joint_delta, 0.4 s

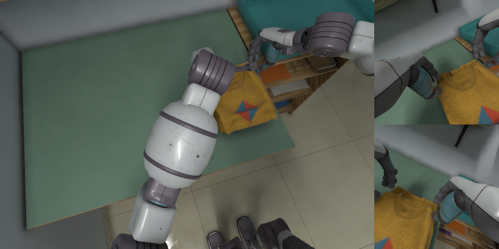R joints 49 51 -60 115 29 -63 67, 625 -159 111, 0 19 -98, 100 -3 0, 25, tips 21 35 153, 30 81 155, 6 80 155. L joints 30 22 -36 113 14 -80 44, 617 20 110, -1 -20 -98, -100 3 0, 25, tips 22 -35 154, 30 -80 155, 6 -80 155. Torso joints 553. Base. Camera 259 241 721, 35 -15 -93, -34 -94 2

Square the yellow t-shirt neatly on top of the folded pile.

R515518483486551573389501t500500500i500500500m501500500 L511532490492573558413501t500501500i500499500m500500500 B500500500
